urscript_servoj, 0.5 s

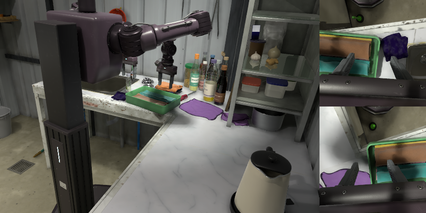R joints 108 38 -117 106 -68 10 -21, 466 -156 190, 0 5 -100, 4 100 5, 64. L joints 104 32 -112 101 -71 9 -24, 477 120 191, 0 -4 -100, 4 100 -4, 81. Torso joints 777. Camera -711 -839 676, 78 47 -42, 54 -84 5
servoj([1.8838, 0.6661, -2.0496, 1.8530, -1.1889, 0.1699, -0.3721]) # right
rq_move(106) # right
servoj([1.8110, 0.5604, -1.9562, 1.7653, -1.2400, 0.1617, -0.4145]) # left
rq_move(68) # left
set_torso([0.777])

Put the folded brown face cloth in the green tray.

servoj([2.0519, 0.7838, -2.0924, 2.0865, -1.2572, 0.2013, -0.2876]) # right
rq_move(0) # right
servoj([2.0153, 0.6686, -2.0528, 2.0160, -1.2427, 0.2259, -0.3068]) # left
rq_move(0) # left
set_torso([0.778])
